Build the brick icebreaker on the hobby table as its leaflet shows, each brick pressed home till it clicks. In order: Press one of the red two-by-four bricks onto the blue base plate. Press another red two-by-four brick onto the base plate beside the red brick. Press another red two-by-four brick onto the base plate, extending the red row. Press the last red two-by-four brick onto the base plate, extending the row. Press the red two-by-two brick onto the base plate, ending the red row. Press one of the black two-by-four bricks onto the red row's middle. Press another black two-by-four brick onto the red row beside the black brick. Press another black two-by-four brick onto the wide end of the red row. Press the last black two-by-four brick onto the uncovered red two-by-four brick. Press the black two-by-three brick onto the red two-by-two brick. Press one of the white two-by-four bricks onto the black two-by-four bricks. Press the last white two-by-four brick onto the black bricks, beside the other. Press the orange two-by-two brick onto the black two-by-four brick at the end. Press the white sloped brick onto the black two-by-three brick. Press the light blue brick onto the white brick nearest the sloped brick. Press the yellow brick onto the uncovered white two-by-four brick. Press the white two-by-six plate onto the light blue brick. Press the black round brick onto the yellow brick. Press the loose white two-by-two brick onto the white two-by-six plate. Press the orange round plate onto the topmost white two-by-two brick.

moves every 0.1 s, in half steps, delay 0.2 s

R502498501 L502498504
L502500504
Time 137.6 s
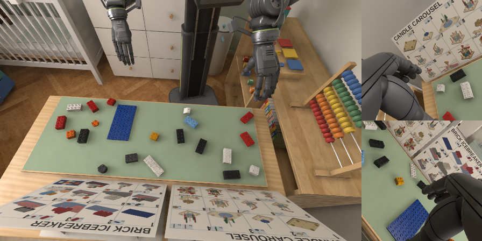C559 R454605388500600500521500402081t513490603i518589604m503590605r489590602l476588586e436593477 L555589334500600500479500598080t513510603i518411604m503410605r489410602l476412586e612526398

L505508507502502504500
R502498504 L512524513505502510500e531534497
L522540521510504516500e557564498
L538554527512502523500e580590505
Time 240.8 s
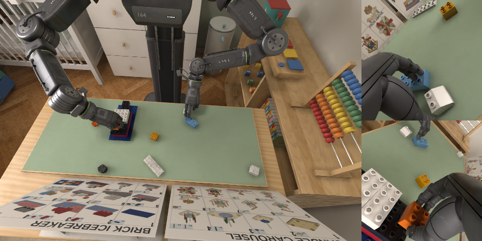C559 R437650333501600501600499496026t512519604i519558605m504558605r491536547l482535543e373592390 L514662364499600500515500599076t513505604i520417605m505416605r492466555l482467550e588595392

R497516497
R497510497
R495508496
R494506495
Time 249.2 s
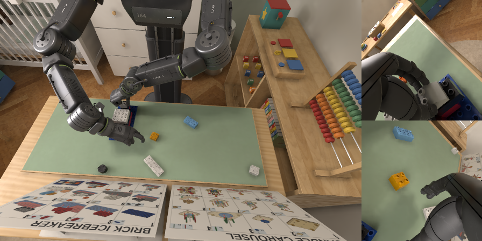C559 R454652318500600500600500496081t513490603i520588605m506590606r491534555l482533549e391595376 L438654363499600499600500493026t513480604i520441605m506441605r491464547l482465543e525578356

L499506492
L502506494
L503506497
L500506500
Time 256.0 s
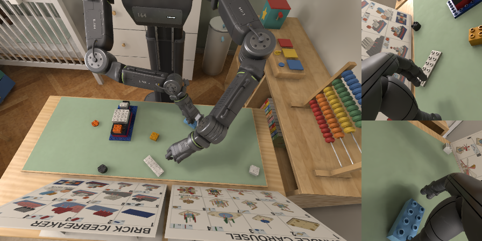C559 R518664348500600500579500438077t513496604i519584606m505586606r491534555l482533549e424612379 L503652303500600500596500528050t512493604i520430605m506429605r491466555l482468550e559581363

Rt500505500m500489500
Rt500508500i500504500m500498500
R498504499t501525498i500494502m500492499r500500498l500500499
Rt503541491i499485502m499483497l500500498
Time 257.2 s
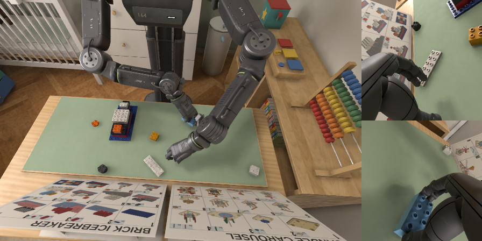C559 R512659349500600499581500441057t513508605i519578606m505578605r492534551l482533545e420611378 L503652303500600500596500528050t512493604i520430605m506429605r491466555l482468550e559581363

R350478504503464500500
R349480505502460501500r500501498l500501499
R349482505502458501500
R349482505503458500500
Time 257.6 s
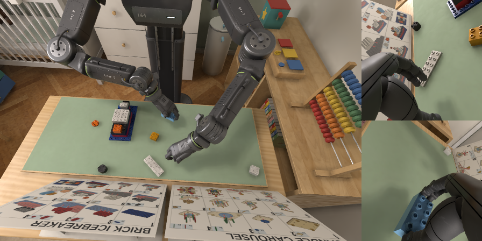C559 R485652350500600500592500460057t513508605i519578606m505578605r492534549l482534544e390600380 L503652303500600500596500528050t512493604i520430605m506429605r491466555l482468550e559581363

R347482504503460500500
R350482504503462500500
R356486503503468500500
R368492504503474500500
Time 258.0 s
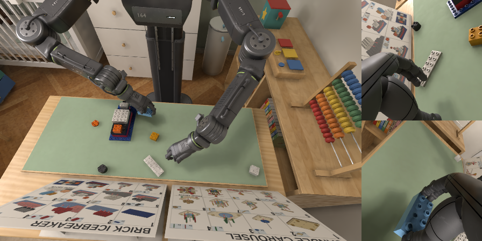C559 R462649351500600500598500480057t513508605i519578606m505578605r492534548l482535543e375591386 L503652303500600500596500528050t512493604i520430605m506429605r491466555l482468550e560581363

R397504501503482500500
R426514500503488500500
R459516499e489488509
R480510496500498500500
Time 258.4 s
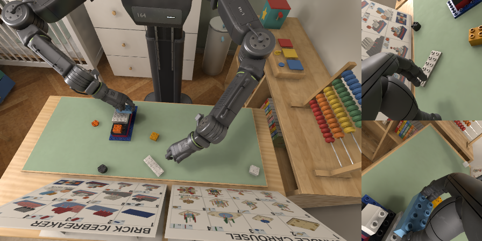C559 R440647353500600500600500496057t513508605i519578606m505578605r492534548l482535543e363585398 L503652303500600500596500528050t512493604i520430605m506429605r491466555l482468550e560582363

hold
hold
R497504497
hold
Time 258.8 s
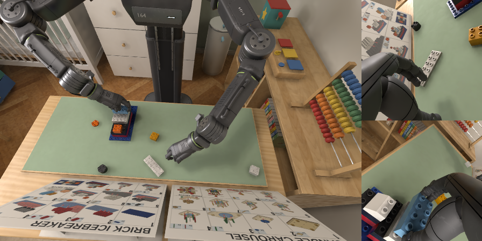C559 R438648353500600500600500496057t513508605i519578606m505578605r492534548l482535543e362584399 L503652303500600500596500528050t512493604i520430605m506429605r491466555l482468550e560582363

R494510498500498503500
R493514499
R493516499
R493512499
R493508496
R492506494
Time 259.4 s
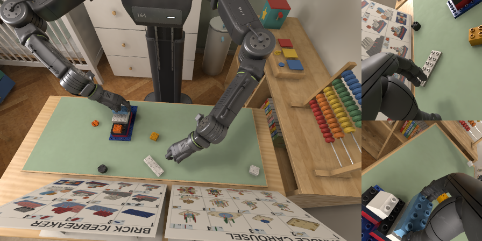C559 R437650353499600500600501497057t513508605i519578606m505578605r492534548l482535543e362584399 L503652303500600500596500528050t512493604i520430605m506429605r491466555l482468550e560582363

R495504493
R499504492
R502504494
R503506497
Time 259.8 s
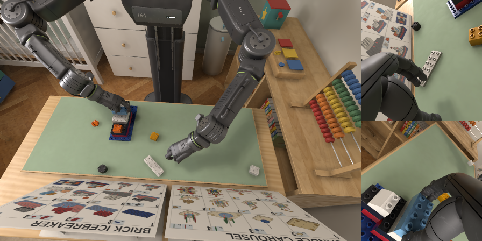C559 R437650353499600500600501497057t513508605i519578606m505578605r492534548l482535543e362584399 L503652303500600500596500528050t512493604i520430605m506429605r491466555l482468550e560581363

R499504502
R495504503
R494506500
R494508495
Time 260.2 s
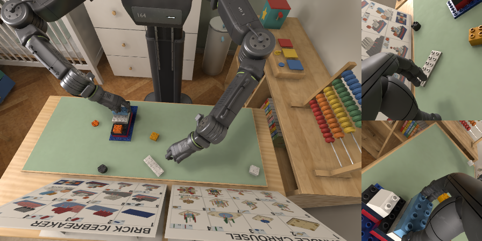C559 R438650353499600500600501497057t513508605i519578606m505578605r492534548l482535543e362585399 L503652303500600500596500528050t512493604i520430605m506429605r491466555l482468550e560582363

R495514493
R497520495
R495526496
R495532496
